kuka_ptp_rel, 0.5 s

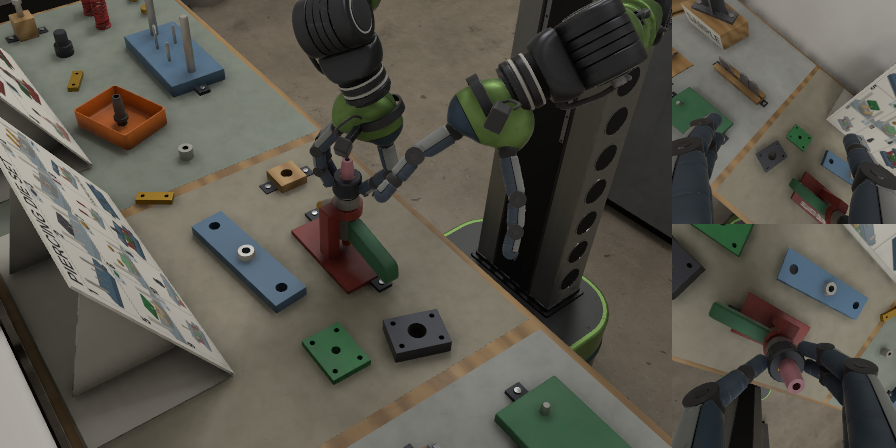R joints -36 45 42 27 -86 91, 582 172 140, 12 -18 -98, 54 -81 22, 34, tips 0 -26 144, 12 23 146, -12 27 147. L joints 27 5 110 48 -73 87, 612 391 252, 61 20 -77, 51 -84 19, 126, tips 0 75 145, 12 -74 147, -12 -74 147. Torso joints 830. Base. Camera 1070 819 823, -43 -59 -69, -81 59 0

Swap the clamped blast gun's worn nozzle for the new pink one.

R: PTP_REL {A1 0.03, A2 -0.96, A3 10.33, A4 0.04, A5 -8.46, A6 4.27}
R: GRIP(52.0)
R: SET_thumb({thumb_x 0.0, thumb_y -9.9, thumb_z 1.4})
R: SET_index({index_x 0.0, index_y 10.2, index_z 0.3})
R: SET_middle({middle_x 0.0, middle_y 4.4, middle_z -0.8})
L: PTP_REL {A1 0.02, A2 0.30, A3 -0.56, A4 0.05, A5 0.08, A6 -0.12}
